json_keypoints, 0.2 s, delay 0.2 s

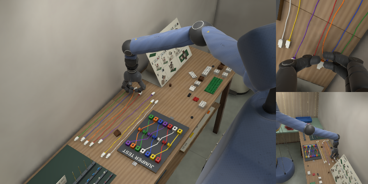R 940 -397 41, 1 -7 -100, 87 49 -3, 5, tips 0 -15 158, 15 11 158, -15 14 161. Base. Camera -80 654 1445, 49 -52 -69, -73 -68 -1
{"arm": {"points": [938.8, -388.4, 160.4, 929.1, -403.0, 41.0, 950.8, -390.9, 40.4], "thumb": [0.0, -14.9, 158.4], "index": [15.2, 10.5, 158.3], "middle": [-15.2, 14.4, 160.7]}, "base": [0.0, 0.0, 0.000]}

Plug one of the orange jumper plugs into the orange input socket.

{"arm": {"points": [912.5, -346.6, 244.6, 918.5, -351.4, 124.4, 936.9, -343.8, 126.7], "thumb": [0.0, -11.8, 157.3], "index": [15.2, 11.5, 158.3], "middle": [-15.2, 8.4, 158.7]}, "base": [0.0, 0.2, 0.000]}
